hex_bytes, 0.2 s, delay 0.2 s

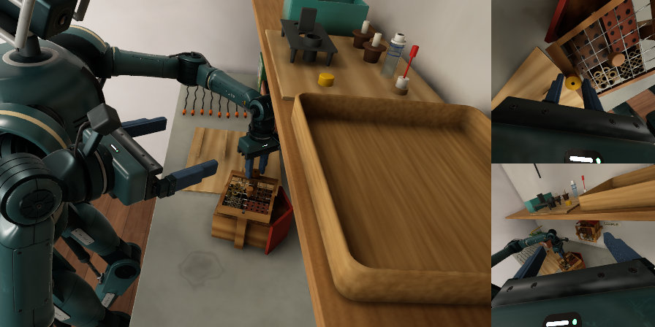R -57 317 456, 71 13 69, 69 7 -72, 110. L 101 674 871, 1 100 0, -83 1 -55, 35. Base. Camera 822, 6 60 80, 99 -11 0

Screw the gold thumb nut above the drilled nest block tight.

8008008008008008000007FD8017FF80B7F230DAFA800800800
